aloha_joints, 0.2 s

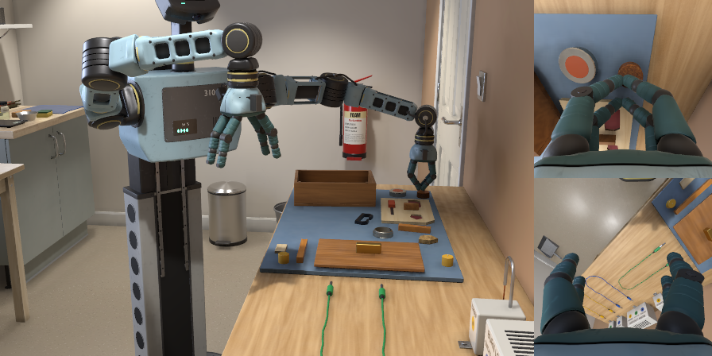R joints 118 23 -106 66 -65 97 131, 552 -141 1135, 0 0 -100, 0 100 0, 112, tips 19 -66 131, 19 66 131, -19 66 131, -19 -66 131. L joints 103 94 -121 58 -81 76 8, 300 705 876, -1 -2 -100, 71 71 -2, 0, tips 19 6 131, 19 -6 131, -19 -7 131, -19 5 131. Torso joints 700. Base. Camera 1532 -800 1393, -78 57 -25, 59 81 -1
[1.797, 1.636, -2.105, 1.015, -1.405, 1.320, 0.145, 0.00, 0.019, 0.006, 0.131, 0.019, -0.006, 0.131, -0.019, -0.007, 0.131, -0.019, 0.005, 0.131, 2.068, 0.404, -1.847, 1.149, -1.130, 1.694, 2.281, 1.00, 0.019, -0.066, 0.131, 0.019, 0.066, 0.131, -0.019, 0.066, 0.131, -0.019, -0.066, 0.131, 0.700, 0.000, 0.000, 0.000]

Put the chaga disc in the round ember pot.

[1.781, 1.613, -2.116, 0.952, -1.381, 1.292, 0.101, 0.00, 0.019, 0.007, 0.130, 0.019, -0.005, 0.130, -0.019, -0.006, 0.130, -0.019, 0.004, 0.130, 2.068, 0.404, -1.847, 1.148, -1.130, 1.695, 2.281, 1.00, 0.019, -0.066, 0.131, 0.019, 0.066, 0.131, -0.019, 0.066, 0.131, -0.019, -0.066, 0.131, 0.700, 0.000, 0.000, 0.000]
